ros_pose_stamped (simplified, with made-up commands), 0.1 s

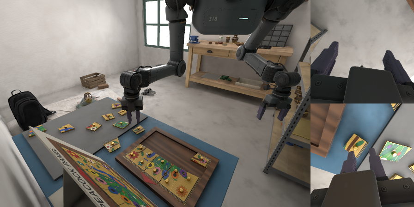R 321 -420 70, 0 1 -100, 10 -99 -1, 29. L 200 278 53, 0 0 -100, 0 -100 0, 94. Base. Camera 894 -256 496, -87 -9 -49, -10 99 0
right_pose: {position: {x: 0.3206, y: -0.4199, z: 0.0695}, orientation: {x: -0.999, y: -0.052, z: 0.002, w: 0.003}}
right_gripper: {position: 0.0289}
left_pose: {position: {x: 0.1999, y: 0.2781, z: 0.0528}, orientation: {x: -1.000, y: 0.000, z: 0.000, w: 0.001}}
left_gripper: {position: 0.0940}
base: {forward: 0.0000, left: 0.0000, turn_left: 0.000}

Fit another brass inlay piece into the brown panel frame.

right_pose: {position: {x: 0.3206, y: -0.4223, z: 0.0701}, orientation: {x: -0.999, y: -0.052, z: 0.003, w: 0.002}}
left_pose: {position: {x: 0.1998, y: 0.2756, z: 0.0525}, orientation: {x: -1.000, y: 0.000, z: 0.000, w: 0.000}}
base: {forward: 0.0018, left: 0.0262, turn_left: -0.033}
